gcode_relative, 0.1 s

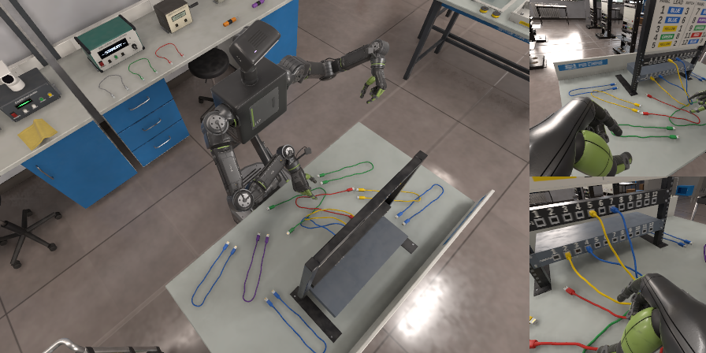R 428 -19 103, 47 43 -77, 68 -73 1, 47, tips 15 4 125, 15 88 125, 7 43 74, -10 40 66, -21 39 60. L 332 417 288, -11 -63 -77, -99 16 0, 14, tips 15 -27 124, 15 -67 126, 6 -43 74, -10 -41 66, -22 -40 59. Base. Camera 767 -560 1322, -39 31 -87, 69 72 -6

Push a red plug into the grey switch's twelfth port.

T1 G91 G1 X15.6 Y13.5 Z-5.4 A0.0 B0.0 C-2.4 S32.1
T1 M100 (thumb) 0.1 5.1 0.1
T1 M100 (index) 0.0 -3.5 0.0
T2 G91 G1 X0.0 Y0.0 Z0.0 A0.0 B0.0 C0.0 S13.9
